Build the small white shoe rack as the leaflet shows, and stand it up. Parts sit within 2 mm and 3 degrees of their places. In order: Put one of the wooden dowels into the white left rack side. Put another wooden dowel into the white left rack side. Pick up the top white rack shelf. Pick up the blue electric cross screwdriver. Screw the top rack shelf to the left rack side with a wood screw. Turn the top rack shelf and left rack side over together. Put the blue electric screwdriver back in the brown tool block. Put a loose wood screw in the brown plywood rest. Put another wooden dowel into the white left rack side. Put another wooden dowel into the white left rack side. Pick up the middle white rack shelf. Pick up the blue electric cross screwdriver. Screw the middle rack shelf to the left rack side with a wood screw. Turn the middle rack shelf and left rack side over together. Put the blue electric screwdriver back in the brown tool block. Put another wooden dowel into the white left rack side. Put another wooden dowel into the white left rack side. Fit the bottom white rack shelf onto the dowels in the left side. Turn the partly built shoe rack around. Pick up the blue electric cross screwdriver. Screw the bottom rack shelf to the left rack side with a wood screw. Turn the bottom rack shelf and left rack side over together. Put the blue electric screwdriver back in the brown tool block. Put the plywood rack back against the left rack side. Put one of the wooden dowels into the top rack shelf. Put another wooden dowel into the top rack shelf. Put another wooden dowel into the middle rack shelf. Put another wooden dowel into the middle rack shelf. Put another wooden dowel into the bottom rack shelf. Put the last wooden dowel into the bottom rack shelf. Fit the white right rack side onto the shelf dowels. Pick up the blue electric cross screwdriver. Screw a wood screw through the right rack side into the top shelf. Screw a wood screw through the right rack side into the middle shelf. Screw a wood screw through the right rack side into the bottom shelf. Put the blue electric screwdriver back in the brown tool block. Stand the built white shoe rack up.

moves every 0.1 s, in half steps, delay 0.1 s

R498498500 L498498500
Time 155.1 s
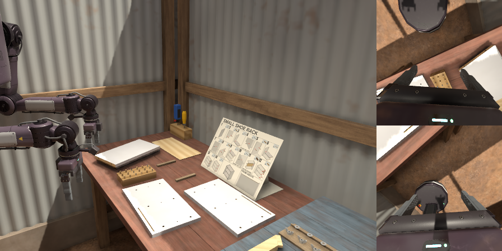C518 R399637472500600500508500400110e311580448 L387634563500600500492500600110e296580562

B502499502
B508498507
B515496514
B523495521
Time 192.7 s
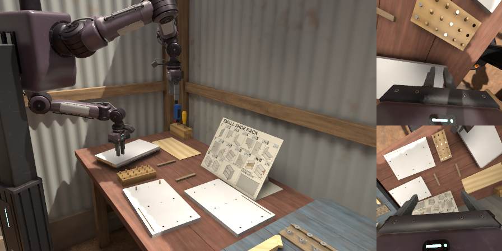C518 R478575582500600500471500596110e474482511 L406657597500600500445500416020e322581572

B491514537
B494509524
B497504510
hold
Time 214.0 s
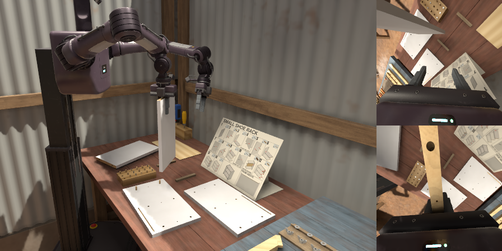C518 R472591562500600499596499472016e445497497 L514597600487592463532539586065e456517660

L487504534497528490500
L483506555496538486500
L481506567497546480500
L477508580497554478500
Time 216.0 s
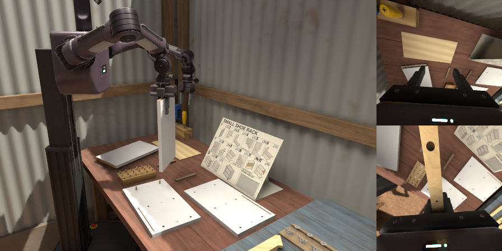C518 R472591562500600499596499472016e445497497 L493609686493598483557490418070e427513705

L475510584504564487500e482512515
L477510584505564489500e484508512
L478510586505564489500e487514510
L478508586505564491500e491512507
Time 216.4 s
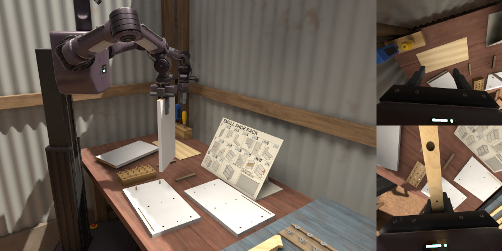C518 R472591562500600499596499472016e445497497 L489612703495599488517489402070e423515708

L475510584505564491500e491514507
L477510584505564491500e495518505
L475510584505564493500e497516505
L478508578505560495500e506512499
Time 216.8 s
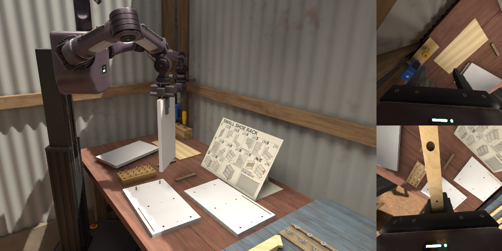C518 R472591562500600499596499472016e445497497 L485615722497600493469492405070e419518710

L480506571505554495500e506512499
L482506561505548495500e507514495
L483504553506542497500e511508494
L486502542504534497500
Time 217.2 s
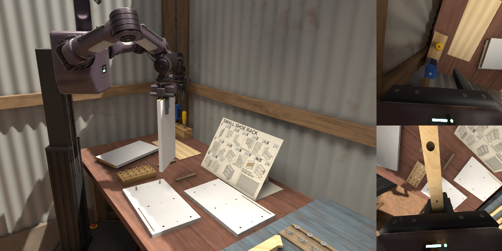C518 R472591562500600499596499472016e445497497 L481617738499600497433497426070e418520711

L489502534504526497500
L491508521504518499500
L493514511502510500500
L496520503e515524490
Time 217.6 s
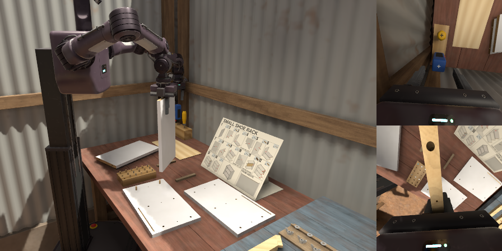C518 R472591562500600499596499472016e445497497 L479619747499600500418499442070e419522710

L496520499e513522492
L495512497
L497502496
hold
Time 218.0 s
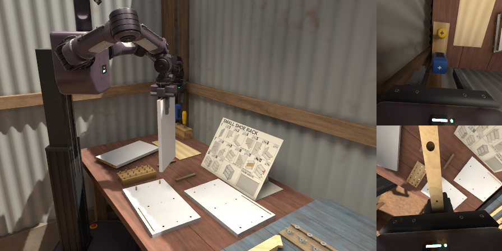C518 R472591562500600499596499472016e445497497 L479623747499600500418499443070e420524710

hold
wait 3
L497496494
L499496492
hold
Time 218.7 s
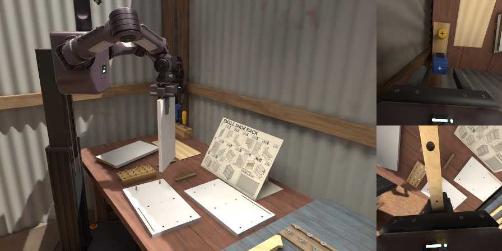C518 R472591562500600499596499472016e445497497 L479623747500600500418500443070e420524710

hold
hold
L495522497500502500500
L495546497
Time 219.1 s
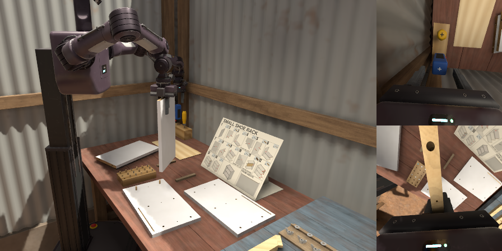C518 R472591562500600499596499472016e445497497 L480623747500600500418500443070e420524710

L495556497500502498500
L497556496
L495554497
L495550497
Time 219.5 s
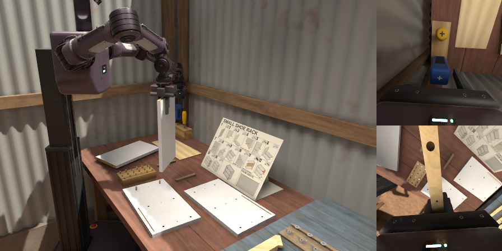C518 R472591562500600499596499472016e445497497 L480636747500600500417500444070e424532707

L497538496
L497528496
hold
L495502497
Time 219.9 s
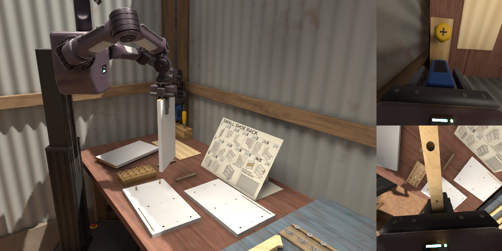C518 R472591562500600499596499472016e445497497 L480645747500600500417500444070e426537705

hold
L495496497500500500460
L497494496500500500460
L497496496502500500460
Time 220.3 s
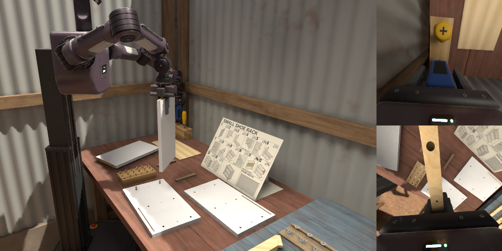C518 R472591562500600499596499472016e445497497 L480645747500600500417500444070e426537705

hold
L495496497500500500460
L494496497500500500460
L494496497500500500460
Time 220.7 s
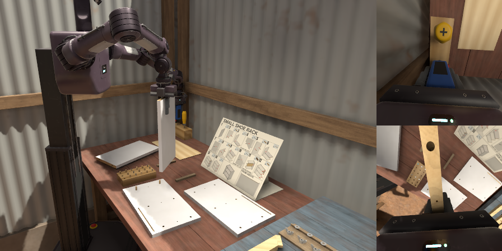C518 R472591562500600499596499472016e445497497 L480645747500600500417500444042e426537705

L495496497500500500490
L495496497500500500490
L495496497500500500490
hold
hold
